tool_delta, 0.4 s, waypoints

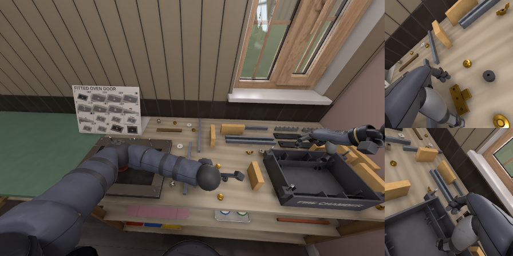R 462 413 312, 0 100 0, -45 0 89, 63, tips 15 8 124, 23 86 126, 6 86 125, -10 40 66, -21 39 60. L 63 553 286, 0 100 0, -1 0 -100, 88, tips 15 5 125, 24 -98 126, 7 -98 125, -10 -40 66, -21 -39 60. Base. Head 8 42. Camera 598, 0 67 74, 100 0 0

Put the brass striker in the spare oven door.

R500500500500500500501t500500500m500500500r500500500l500500500 L500501528500500500499t501500500i500501500m500499500r500500499l500500500 B500500500
